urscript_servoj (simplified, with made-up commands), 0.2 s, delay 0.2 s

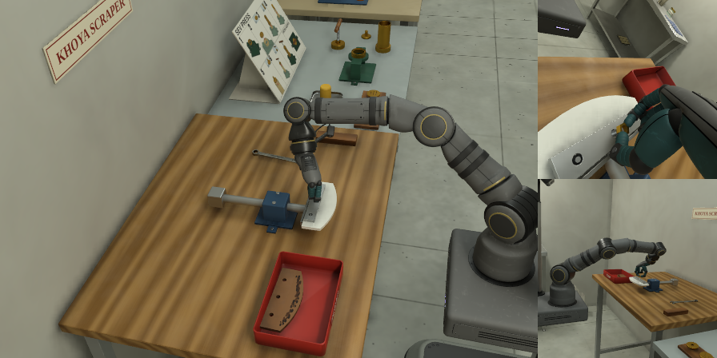R joints 31 51 44 54 2 98 -110, 516 -3 84, 0 0 -100, -40 91 0, 3, tips 15 27 90, 16 49 91, 5 38 54. Torso joints 462. Base. Camera 272 1031 1023, 25 -73 -63, -96 -28 -6
servoj([0.5458, 0.8864, 0.7641, 0.9456, 0.0364, 1.7180, -1.9140])
rq_move(244)
set_thumb([0.015, 0.027, 0.090])
set_index([0.016, 0.049, 0.091])
set_middle([0.005, 0.038, 0.054])
set_torso([0.462])
set_base([0.000, 0.000, 0.0000])

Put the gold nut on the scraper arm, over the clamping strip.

servoj([0.5488, 0.8869, 0.7632, 0.9565, 0.0365, 1.7077, -1.9167])
rq_move(255)
set_thumb([0.015, 0.030, 0.088])
set_index([0.016, 0.045, 0.090])
set_base([0.000, 0.000, -0.0002])
